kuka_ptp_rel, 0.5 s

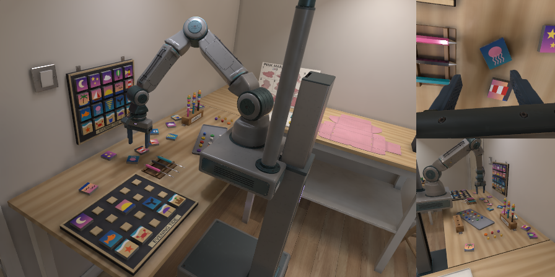R joints 11 52 47 112 -57 43 -31, 490 197 892, 1 0 -100, 98 21 1, 70. Torso joints 593. Base. Camera -259 1006 1536, 40 -78 -48, -86 -50 9

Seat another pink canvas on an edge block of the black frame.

PTP_REL {A1 2.39, A2 4.53, A3 -6.66, A4 -4.44, A5 -0.45, A6 -3.50, A7 7.97}
